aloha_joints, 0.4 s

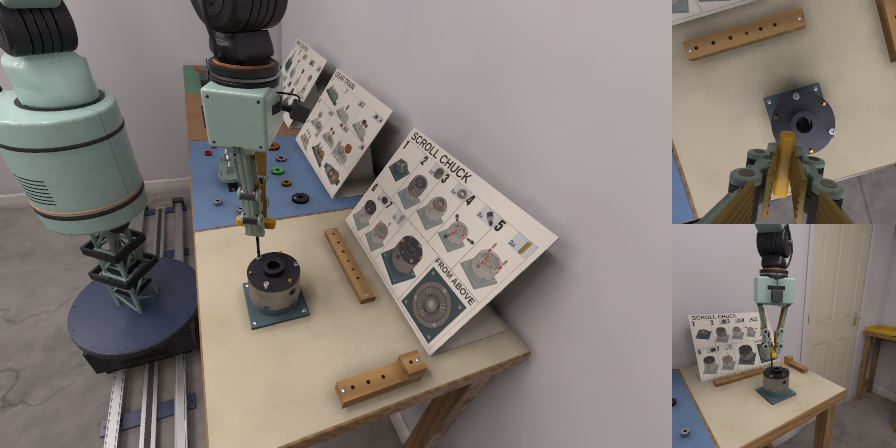R joints 110 37 108 0 35 148, -226 -691 1048, -1 0 -100, -98 -21 1, 14. Torso joints 220. Base. Camera -640 -920 1419, 77 15 -62, 27 -96 9
[1.924, 0.641, 1.878, -0.006, 0.617, 2.580, 0.08, 0.220, 0.000, 0.000, 0.000]

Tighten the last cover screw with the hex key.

[1.933, 0.639, 1.843, -0.004, 0.659, 2.487, 0.06, 0.220, 0.000, 0.000, 0.000]
